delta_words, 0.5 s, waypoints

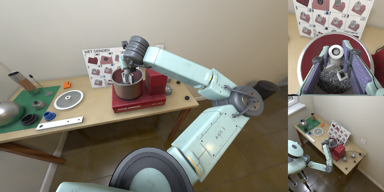R -101 286 489, -31 63 71, 91 -1 41, 27. Base. Head 8 47. Camera 1343, 0 73 68, 100 0 0

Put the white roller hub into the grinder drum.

R down 54 tipaway 0 close 12 B500500500 E501500
